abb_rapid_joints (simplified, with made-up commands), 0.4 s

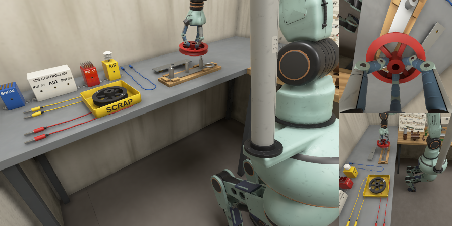R joints -7 6 100 -2 54 5, 468 58 948, 13 2 -99, 99 6 13, 32, tips 0 -24 146, 21 12 146, -21 12 147. Torso joints 135. Base. Camera -373 559 1180, 78 -32 -53, -42 -90 -8
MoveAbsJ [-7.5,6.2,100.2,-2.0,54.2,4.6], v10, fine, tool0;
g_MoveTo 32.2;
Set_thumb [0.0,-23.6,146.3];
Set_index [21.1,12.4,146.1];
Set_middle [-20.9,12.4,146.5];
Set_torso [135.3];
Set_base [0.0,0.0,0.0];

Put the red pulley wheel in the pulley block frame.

MoveAbsJ [-13.8,10.9,95.5,-3.0,62.4,6.5], v150, fine, tool0;
g_MoveTo 17.6;
Set_thumb [0.0,3.2,132.4];
Set_index [-9.9,-5.5,125.2];
Set_middle [10.9,-7.5,124.6];
Set_base [-0.1,0.0,0.0];
